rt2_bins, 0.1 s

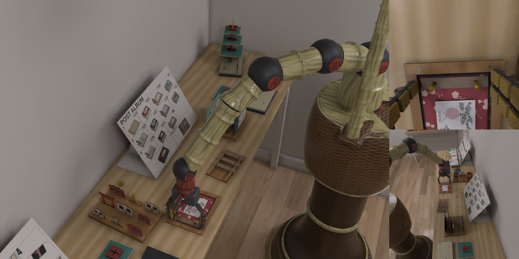R 357 654 19, -1 0 -100, 97 24 -1, 111. Base. Camera -338 1459 1447, 46 -57 -67, -79 -62 -1

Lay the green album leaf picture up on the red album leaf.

0 128 128 145 128 128 128 40 128 128 128
